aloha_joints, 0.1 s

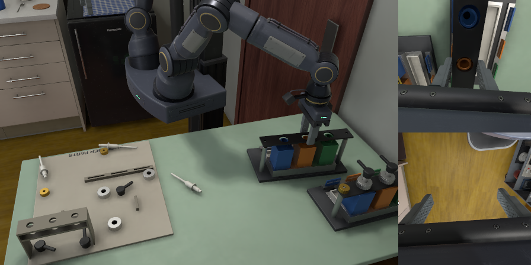R joints 20 -22 18 115 -13 86 -2, 250 -279 305, 0 0 -100, 0 100 0, 110. L joints 93 25 -39 78 29 67 27, -150 649 140, -1 0 -100, -33 -94 0, 41. Torso joints 532. Base. Camera 510 1196 775, -37 -69 -62, -88 47 1
[1.616, 0.437, -0.675, 1.356, 0.508, 1.175, 0.466, 0.37, 0.354, -0.389, 0.317, 2.001, -0.231, 1.493, -0.042, 1.00, 0.532, 0.000, 0.000, 0.000]

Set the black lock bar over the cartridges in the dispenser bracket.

[1.620, 0.438, -0.673, 1.358, 0.518, 1.171, 0.468, 0.28, 0.354, -0.389, 0.317, 2.002, -0.231, 1.493, -0.042, 1.00, 0.533, 0.000, 0.000, 0.000]
